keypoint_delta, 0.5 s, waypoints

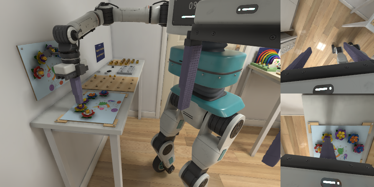R -255 295 510, 0 100 0, 24 0 97, 0. L 127 135 173, 0 100 0, -54 0 84, 128. Base. Camera 352, 1 45 89, 100 -2 0

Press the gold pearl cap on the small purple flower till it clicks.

R500519500 L500500500 B500500500
